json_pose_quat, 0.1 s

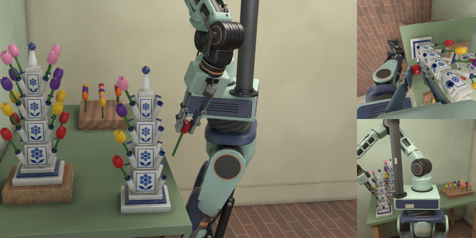R 58 366 253, 36 -24 -90, 84 50 20, 24. Base. Camera -146 1579 643, 17 -94 -29, -98 -19 3
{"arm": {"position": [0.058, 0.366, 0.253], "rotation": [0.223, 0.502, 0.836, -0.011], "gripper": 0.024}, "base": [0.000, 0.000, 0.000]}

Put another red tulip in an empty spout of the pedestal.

{"arm": {"position": [0.054, 0.403, 0.232], "rotation": [0.235, 0.477, 0.847, 0.001], "gripper": 0.001}}
